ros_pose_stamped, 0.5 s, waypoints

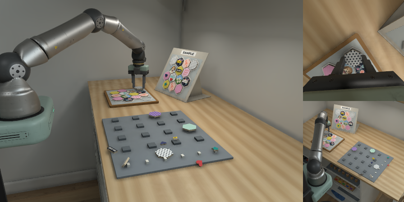R 587 402 858, 0 0 -100, 87 -50 0, 49. Camera 264 -941 1230, 27 91 -32, 96 -29 0
pose: {position: {x: 0.5868, y: 0.4018, z: 0.8583}, orientation: {x: -0.866, y: -0.499, z: 0.001, w: 0.002}}
gripper: {position: 0.0492}

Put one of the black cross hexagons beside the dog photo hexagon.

pose: {position: {x: 0.5861, y: 0.4019, z: 0.8479}, orientation: {x: -0.866, y: -0.500, z: 0.001, w: 0.001}}
gripper: {position: 0.0432}
